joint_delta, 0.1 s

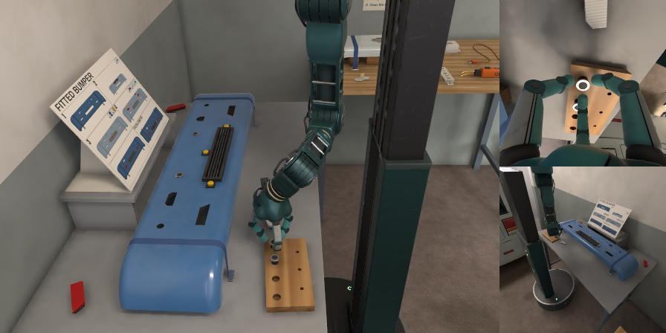R joints -72 -20 117 -40 -95 -95, 202 154 47, 0 0 -100, -96 29 0, 33, tips 0 -24 152, 21 12 153, -22 13 152. Torso joints 777. Base. Camera 168 988 845, 8 -82 -56, -100 -6 -6

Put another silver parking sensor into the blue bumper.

R500500487500511510491t500505500i495497500m504498500 B500500500
